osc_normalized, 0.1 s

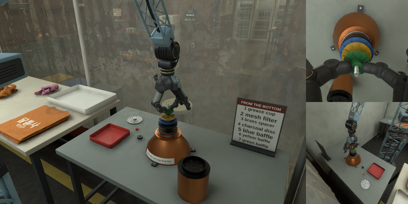R 488 -539 234, 0 0 -100, 69 -72 0, 16, tips 0 -21 157, 30 105 172, 0 18 159, -30 100 175. Camera -402 -689 693, 88 22 -42, 22 -97 -3

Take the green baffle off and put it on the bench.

[0.001, 0.001, 0.071, 0.000, 0.000, 0.000, 0.99, 0.000, 0.000, 0.000, 0.000, -0.009, 0.002, 0.000, 0.000, 0.000, 0.000, 0.000, 0.000]
